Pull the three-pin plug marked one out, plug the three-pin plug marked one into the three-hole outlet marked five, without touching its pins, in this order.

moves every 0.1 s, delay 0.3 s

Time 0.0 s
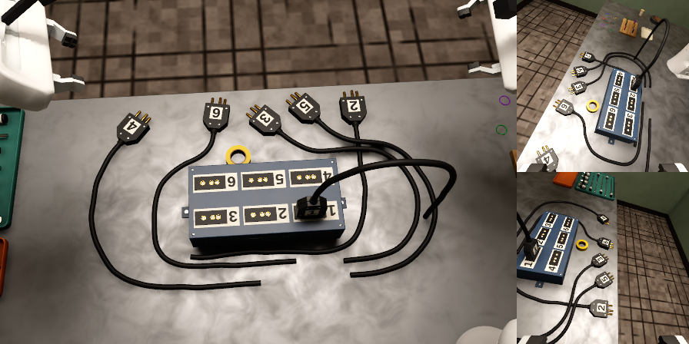C567 R580670376419558504486474596080e610591266 L435655353576564511531479408080e430591236

hold
L502502499503502501500
L506505496507506502500
L512509492512511503500
L517514489518516504500
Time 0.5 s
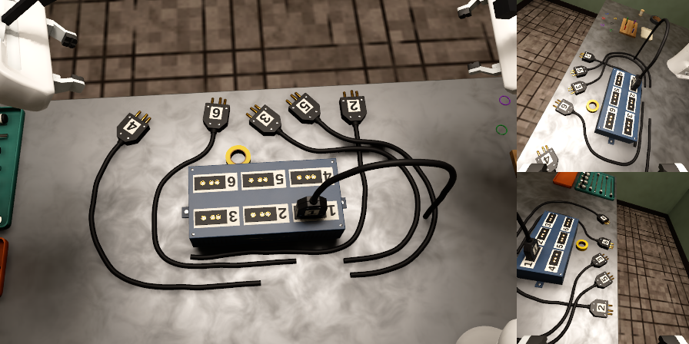C567 R580670376419558504486474596080e610591266 L435655353576564511530481407080e430591236

L521518487523521505500
L524520485525524506500
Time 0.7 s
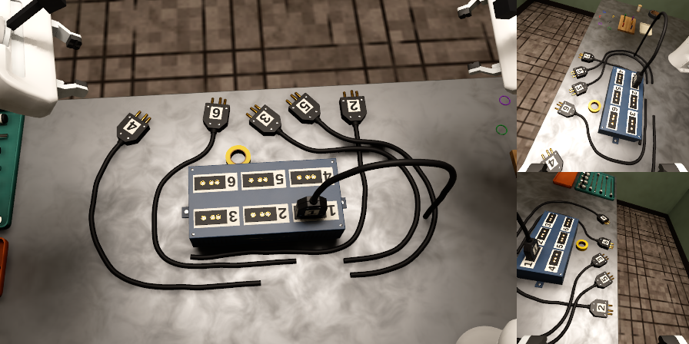C567 R580670376419558504486474596080e610591266 L438657351575565511523490403080e430590235

L525521484526525507500
L525521484527526507500
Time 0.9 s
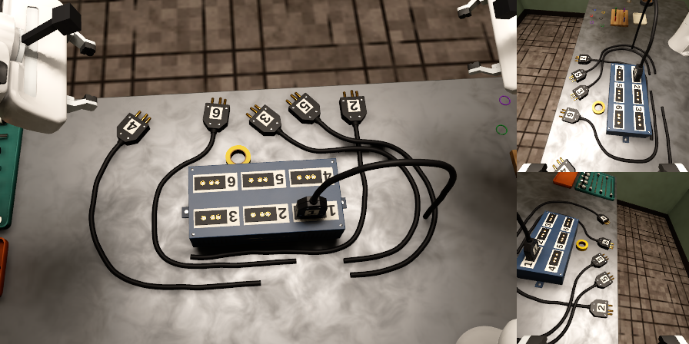C567 R580670376419558504486474596080e610591266 L443661349575566511507508401080e431590232

L525522484526526506500
L526522485526526506500
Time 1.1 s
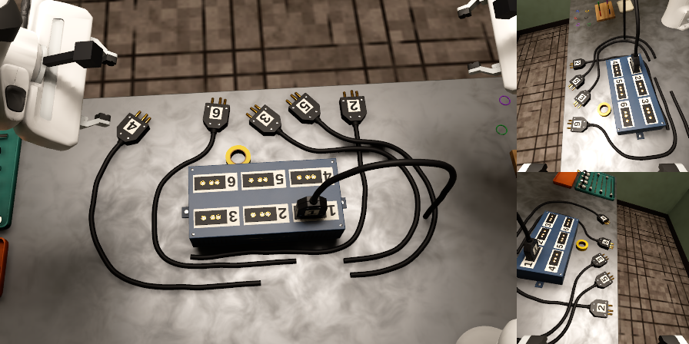C567 R580670376419558504486474596080e610591266 L448666345573568510487528405080e432591229

L526522485526527507500
L526522485525527507470
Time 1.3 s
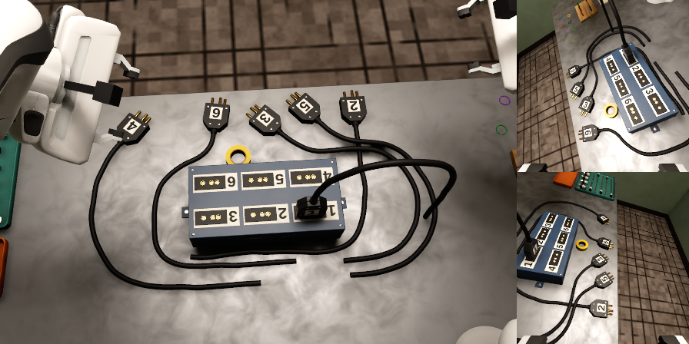C567 R580670376419558504486474596080e610591266 L454670342571569509467545417080e433591227

L526522486525527506500
L525522486525527505500
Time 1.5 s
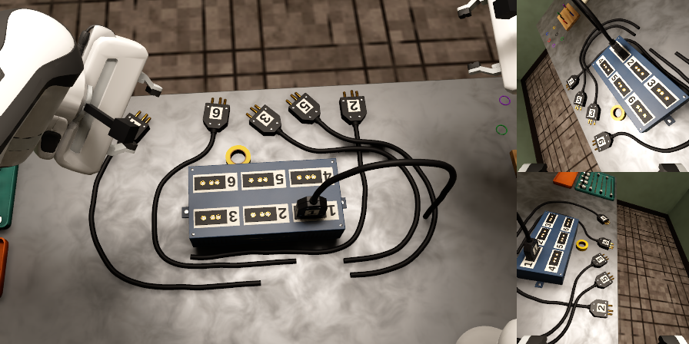C567 R580670376419558504486474596080e610591266 L460675339569571509448558437080e433591225

L526523486524528506500
L526523487524528506500
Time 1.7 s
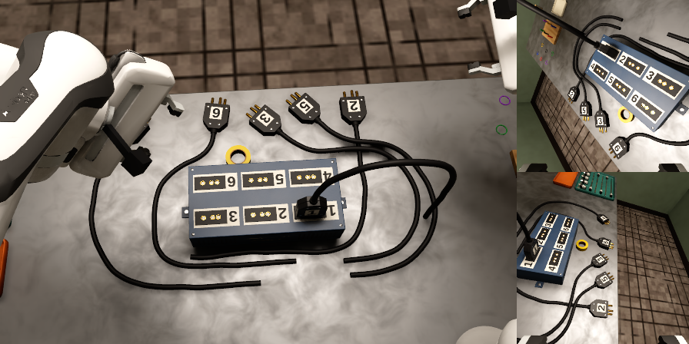C567 R580670376419558504486474596080e610591266 L465680336568573508434565462067e433591224

L526523488524528505500
L526523488523529505500
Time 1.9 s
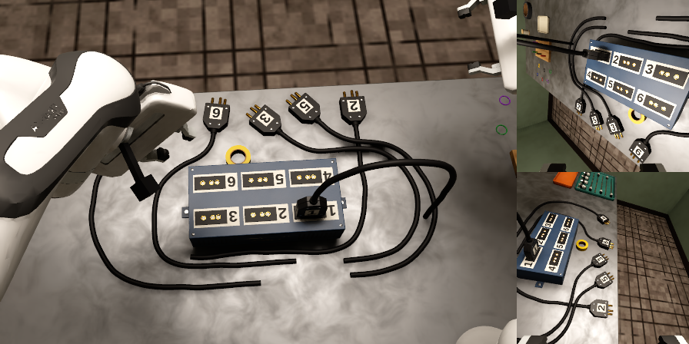C567 R580670376419558504486474596080e610591266 L471685333566575507426566490050e433591224

L526524489523529506500
L526524490523529505500
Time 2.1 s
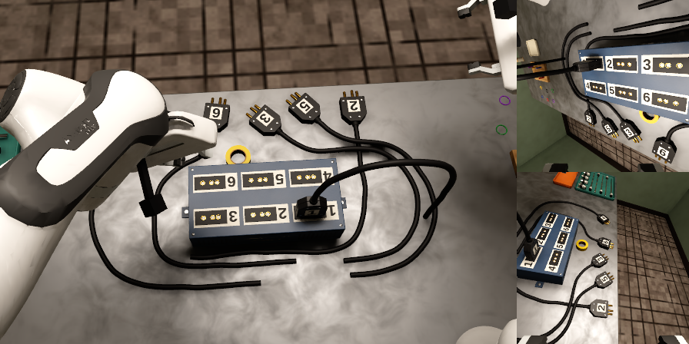C567 R580670376419558504486474596080e610591266 L477690330564576507424562519050e433591226

L526524491523530505500
L527524492522530505500
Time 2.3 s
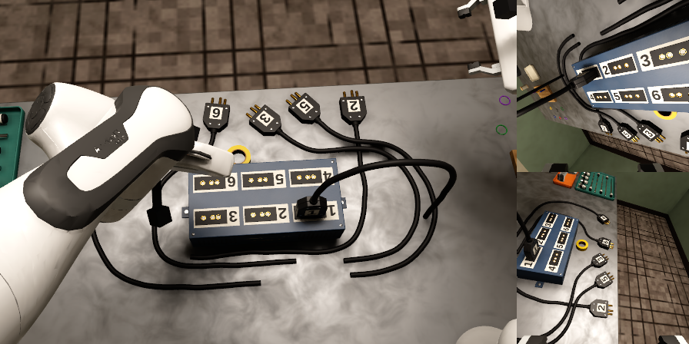C567 R580670376419558504486474596080e610591266 L483696328562578506429553546050e434591229

L526524493521529504500
L524523495519527504500
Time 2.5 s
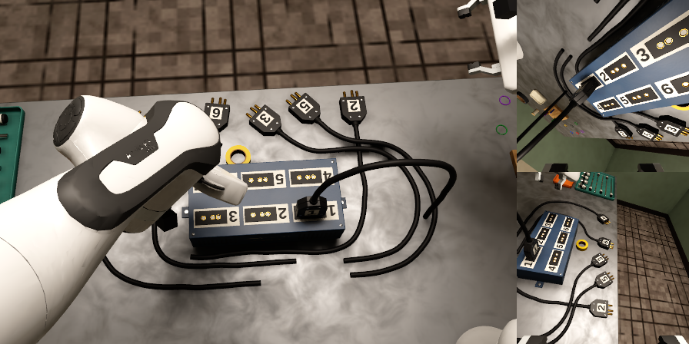C567 R580670376419558504486474596080e610591266 L489701326560580506441540570050e435591233

L520520497516523503500
L517516498513520502500
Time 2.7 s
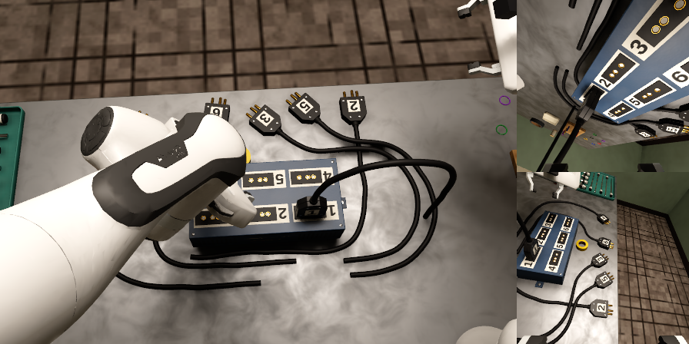C567 R580670376419558504486474596080e610591266 L495706325559581505458525587050e437591239

L512512499510515502500
L509508499507510502500
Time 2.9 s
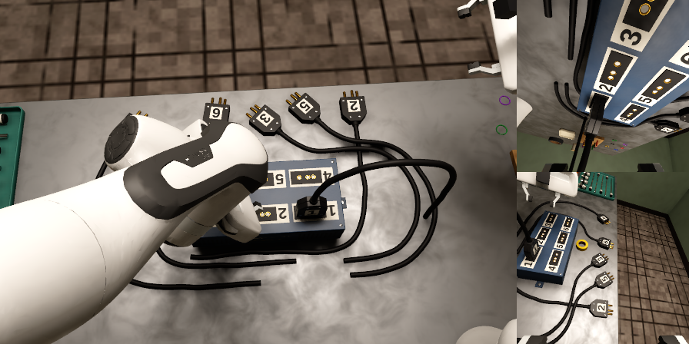C567 R580670376419558504486474596080e610591266 L499711324557582505475512596050e440592244

L505505500504505501500
hold
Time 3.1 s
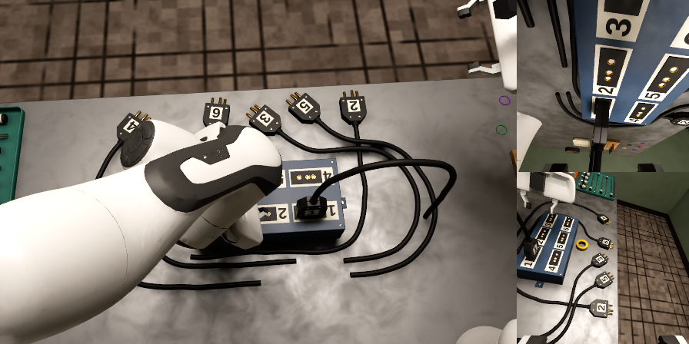C567 R580670376419558504486474596080e610591266 L502714324556583504487504599050e441592247

hold
L501500500500500499500
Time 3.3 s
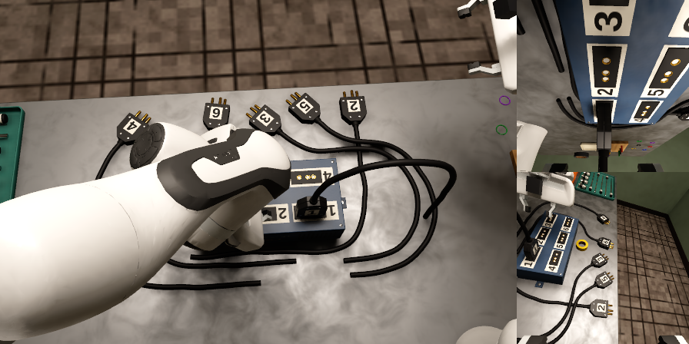C567 R580670376419558504486474596080e610591266 L503715324556583504492500600050e442593249

L510506501500500497500
L520512502500500494492
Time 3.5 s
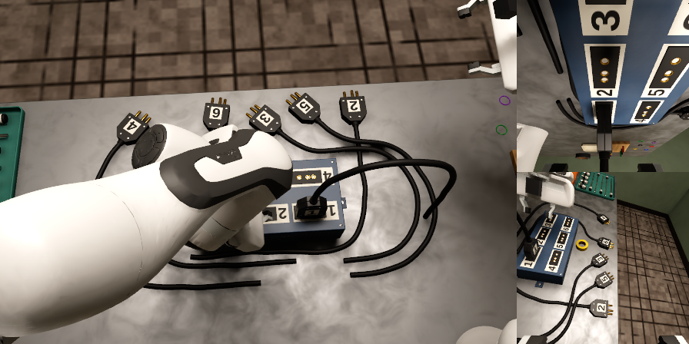C567 R580670376419558504486474596080e610591266 L503715324556583505492500600050e442593249

L528517502500500492500
R500500500 L531518503501500490482
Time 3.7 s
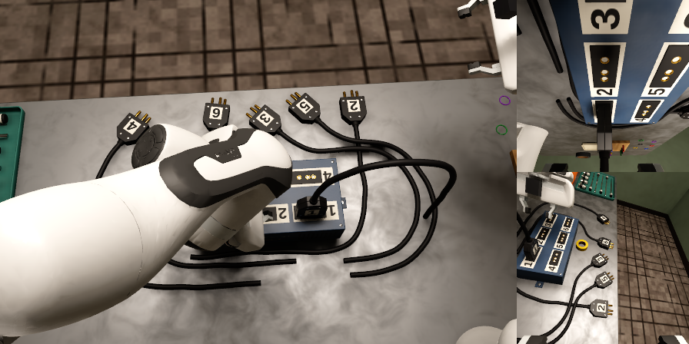C567 R580670376419558504486474596080e610591266 L505716324557582505492500600050e443593250

L530518503501500491500
L526515502500500492500
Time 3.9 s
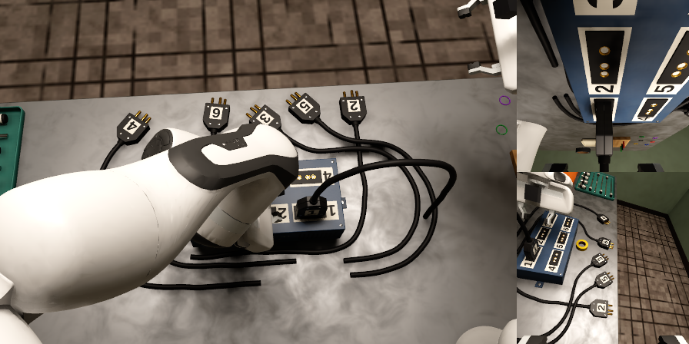C567 R580670376419558504486474596080e610591266 L511720325562578505492500600049e446595256

L520511501500500493500
L513508501500499495500
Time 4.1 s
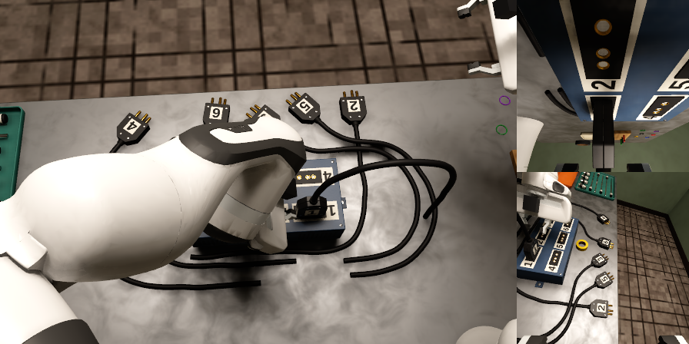C567 R580670376419558504486474596080e610591266 L518724326567574505492500600032e449598263

L508505501
L505502501500500498500
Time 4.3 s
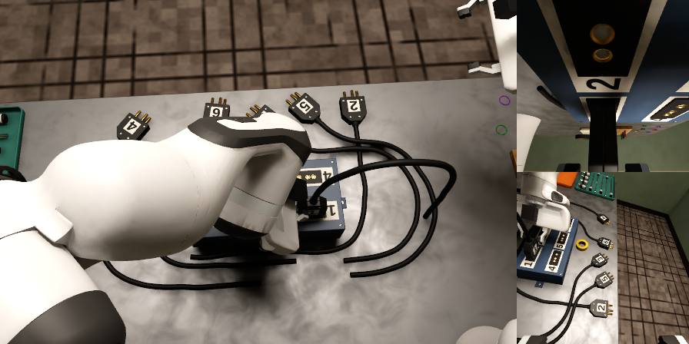C567 R580670376419558504486474596080e610591266 L522727326571570505492500600032e451601267

L502501500
hold
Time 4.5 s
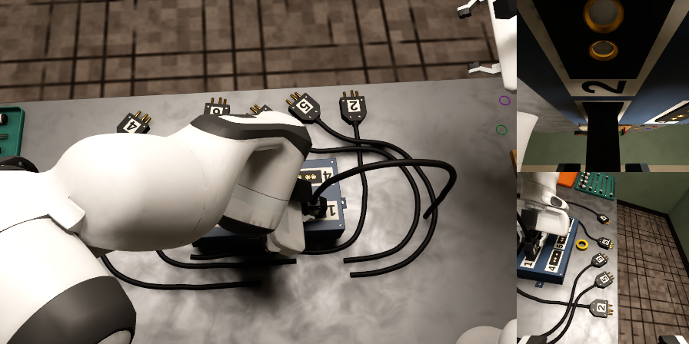C567 R580670376419558504486474596080e610591266 L524728326572569506492500600032e452602269

hold
L500500500500500500468
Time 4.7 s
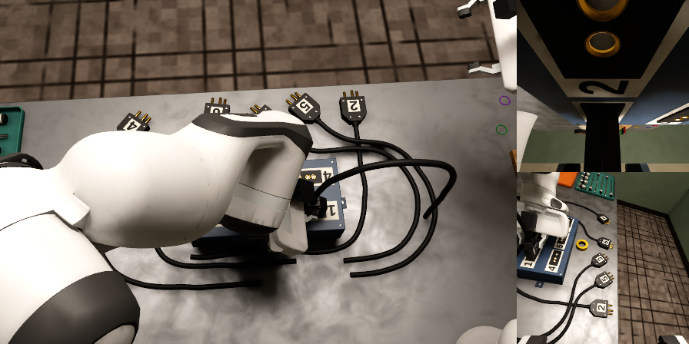C567 R580670376419558504486474596080e610591266 L525728326573568506492500600032e452602269

hold
hold
hold
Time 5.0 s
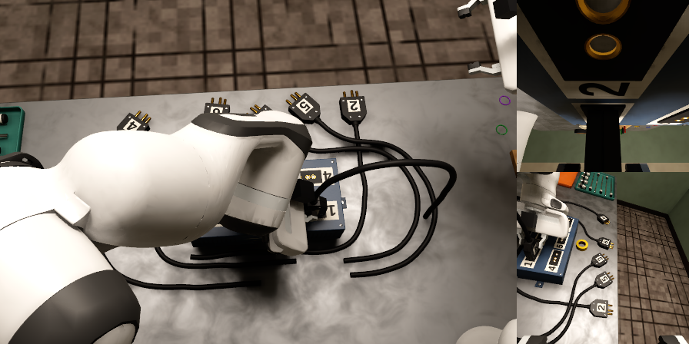C567 R580670376419558504486474596080e610591266 L525728326573568506492500600032e452602269

hold
hold
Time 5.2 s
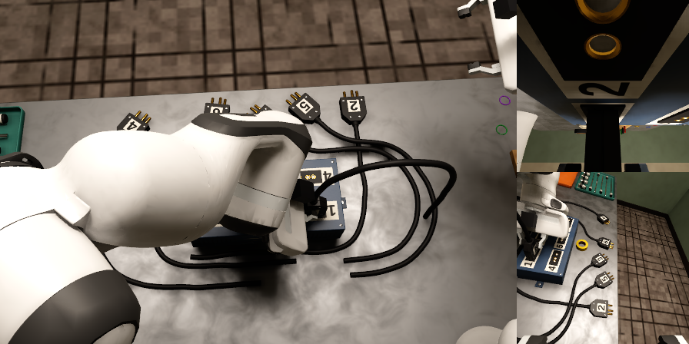C567 R580670376419558504486474596080e610591266 L525728326573568506492500600020e452602269

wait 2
L499491501
L498483501
L498482501
L500502500
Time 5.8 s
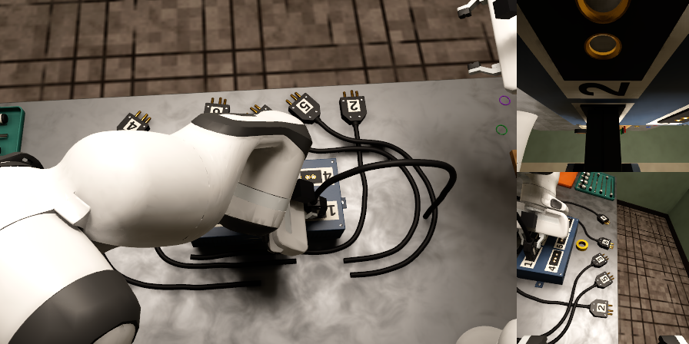C567 R580670376419558504486474596080e610591266 L525728326573568506492500600020e452602269

hold
hold
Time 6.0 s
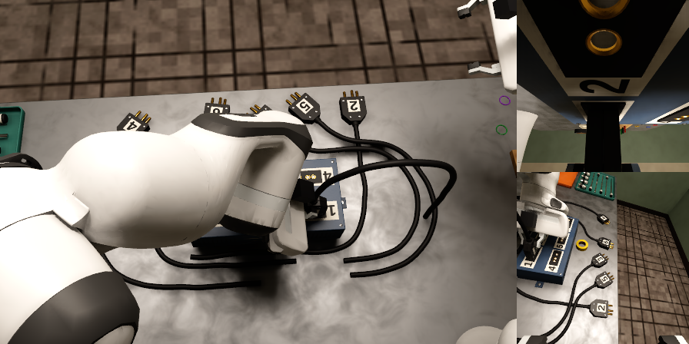C567 R580670376419558504486474596080e610591266 L525726326573568505492500600020e451601267

hold
R500500500
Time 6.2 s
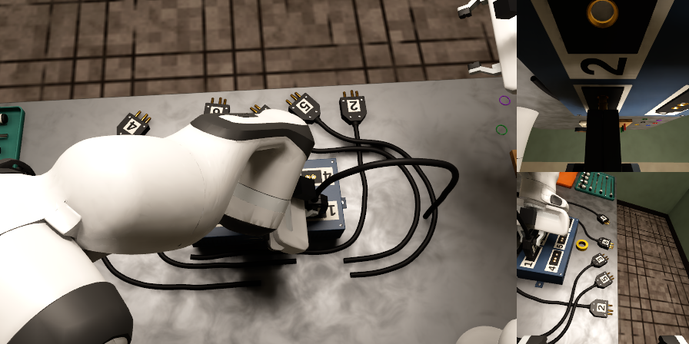C567 R580670376419558504486474596080e610591266 L525727326573568506492500600020e452601268

L500502500
L499495500
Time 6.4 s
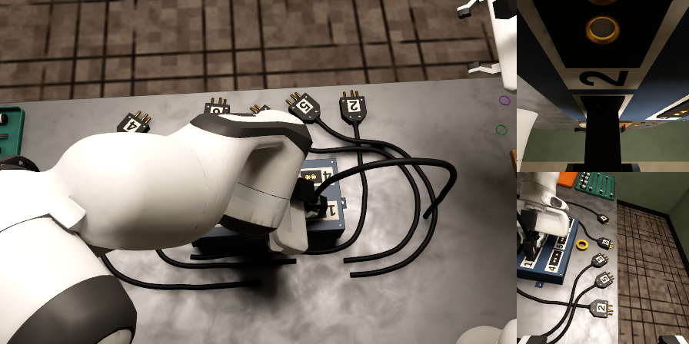C567 R580670376419558504486474596080e610591266 L525727326573568506492500600020e452601268

L498488501
L498487501
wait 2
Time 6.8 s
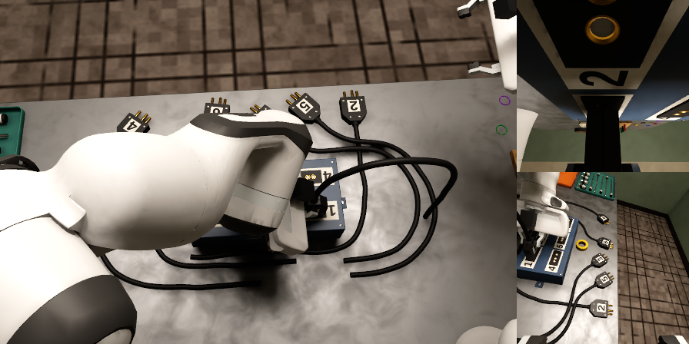C567 R580670376419558504486474596080e610591266 L525726326573568506492500600020e451601268

hold
hold
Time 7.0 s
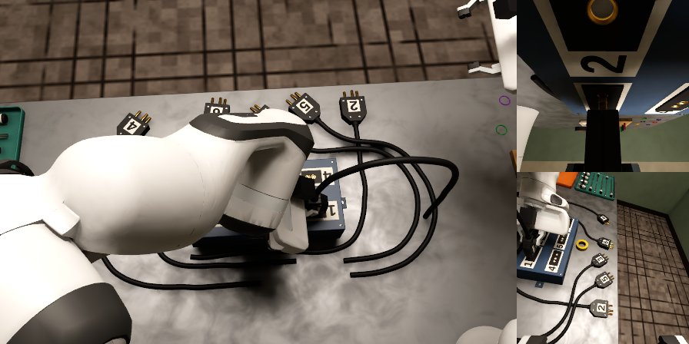C567 R580670376419558504486474596080e610591266 L525724326573568505492501600020e451600266

L498492501
L497486501
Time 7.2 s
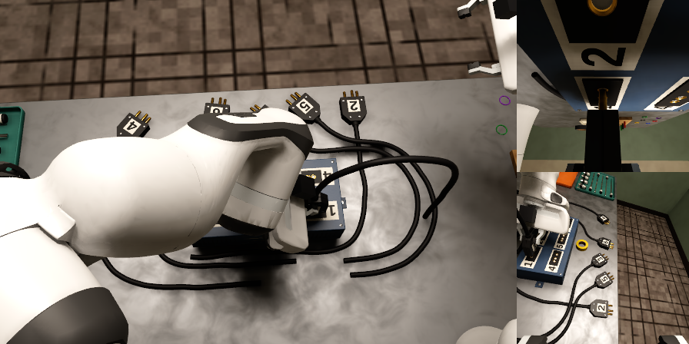C567 R580670376419558504486474596080e610591266 L525724326574568505492501600020e451600266

L494486503
L489492507
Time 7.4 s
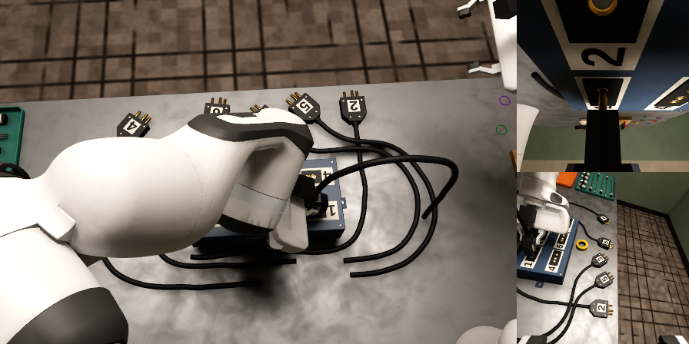C567 R580670376419558504486474596080e610591266 L525723326573568506492500600020e450600265

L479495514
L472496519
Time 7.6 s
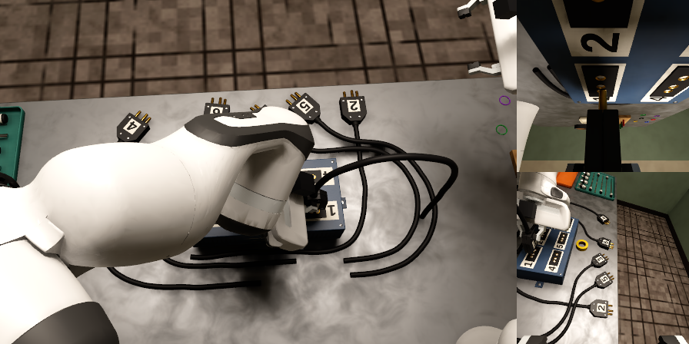C567 R580670376419558504486474596080e610591266 L524719327573568506492500600020e449598262

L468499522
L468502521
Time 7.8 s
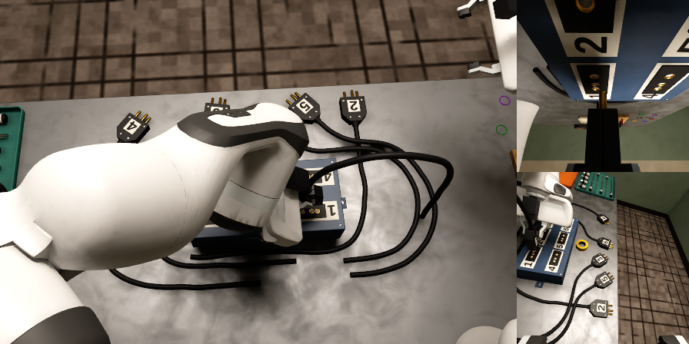C567 R580670376419558504486474596080e610591266 L519718330573568506492500600020e447597262

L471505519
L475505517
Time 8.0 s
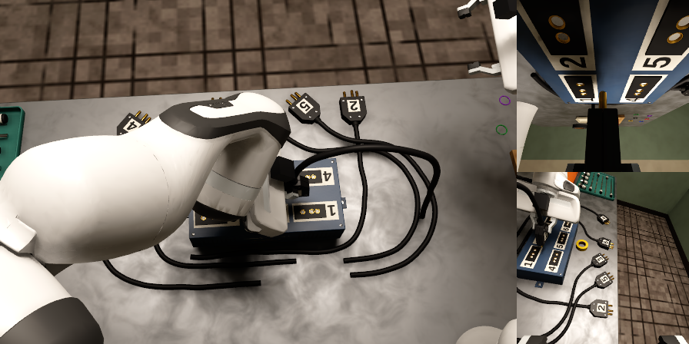C567 R580670376419558504486474596080e610591266 L512718334573568505492500600020e445597262

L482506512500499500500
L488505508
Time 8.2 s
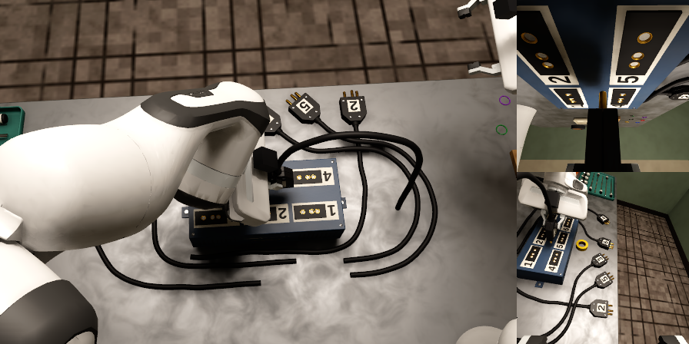C567 R580670376419558504486474596080e610591266 L506719338573568505492500600020e443598264

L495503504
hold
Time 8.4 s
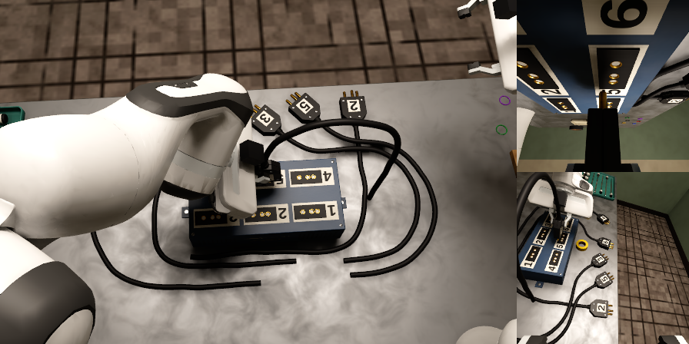C567 R580670376419558504486474596080e610591266 L501720341573568506492500600020e442598266

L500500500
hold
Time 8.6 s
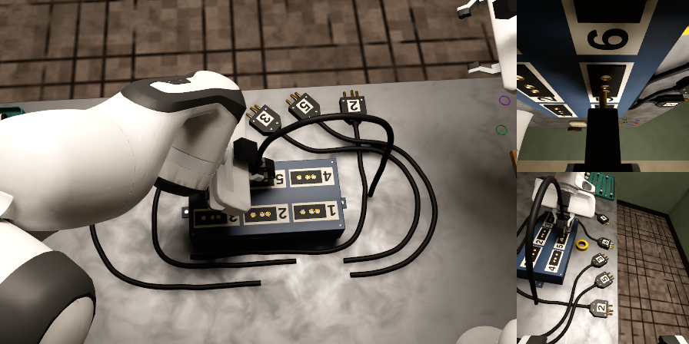C567 R580670376419558504486474596080e610591266 L500721342573568506492500600020e442599267

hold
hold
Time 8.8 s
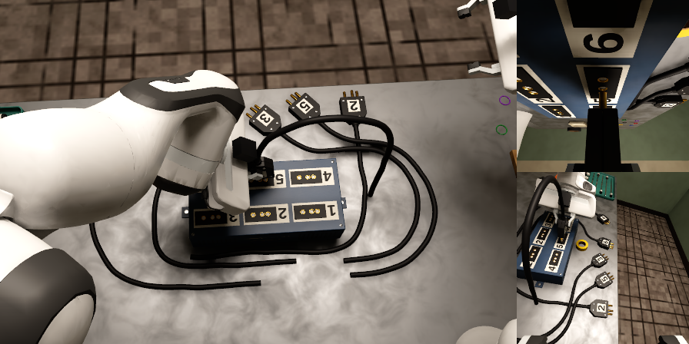C567 R580670376419558504486474596080e610591266 L500721342573568506492500600020e442599267

hold
hold
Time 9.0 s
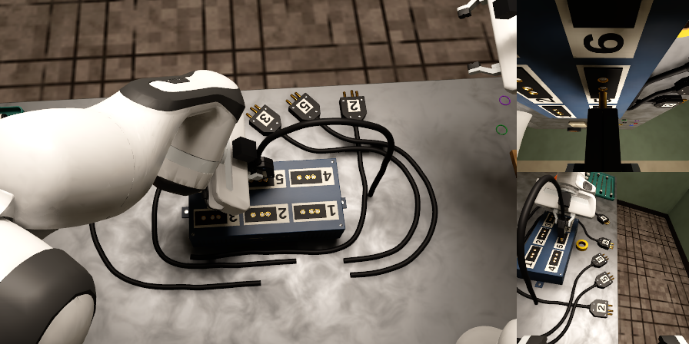C567 R580670376419558504486474596080e610591266 L500721342573568506492500600020e442599267

hold
L499500500500500504500
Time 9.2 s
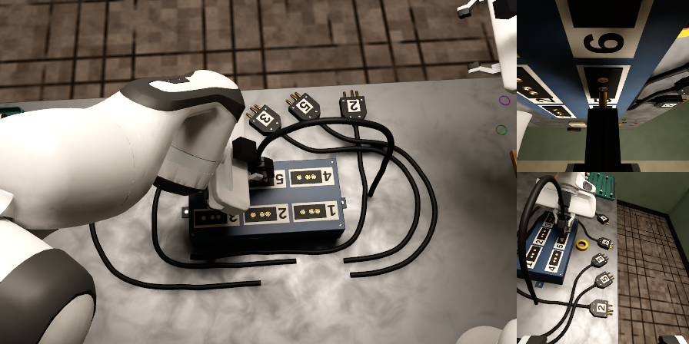C567 R580670376419558504486474596080e610591266 L500721342573568506491500600020e442599267

L499501500500500508500
L500500500500501506500
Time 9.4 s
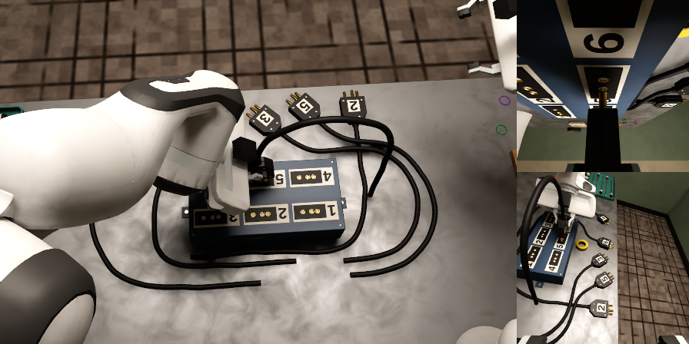C567 R580670376419558504486474596080e610591266 L500721342573568506491500600020e442599267

hold
L500499500500500500500
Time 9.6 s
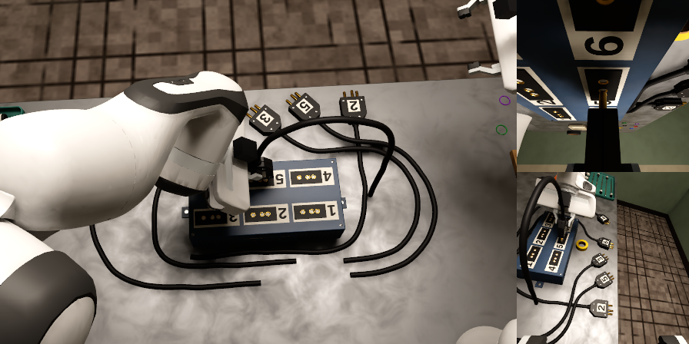C567 R580670376419558504486474596080e610591266 L499722342568573506491500600020e443598266

hold
L500500500
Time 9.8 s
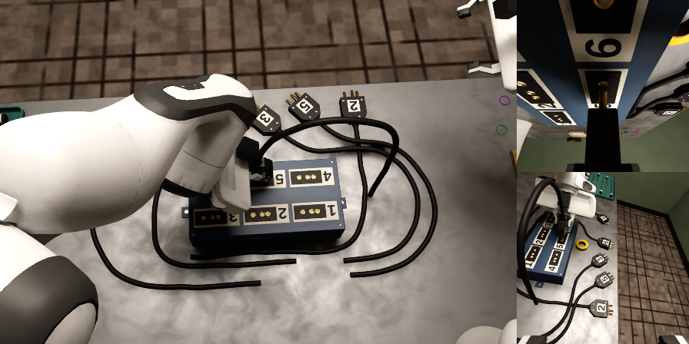C567 R580670376419558504486474596080e610591266 L499722342567574505492500600020e443598266

L500502500
L500504500
L500506500
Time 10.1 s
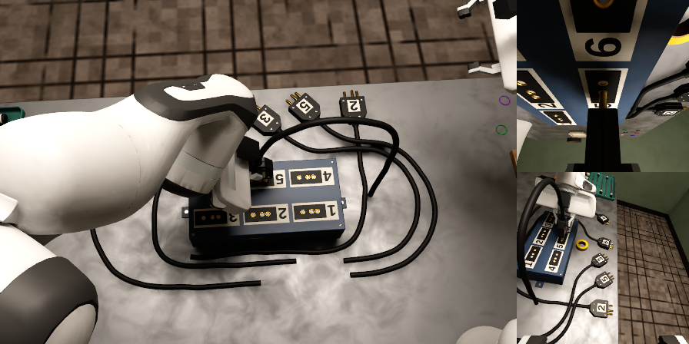C567 R580670376419558504486474596080e610591266 L499722342567574505492500600020e443598266

L500508500
L500509500
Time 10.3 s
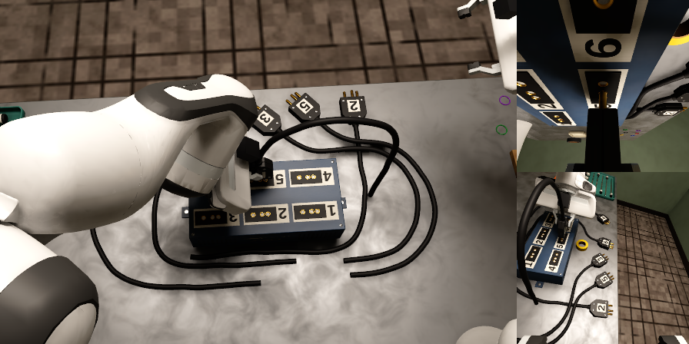C567 R580670376419558504486474596080e610591266 L500722342567574505492500600020e443599267

L500509499
L500511499
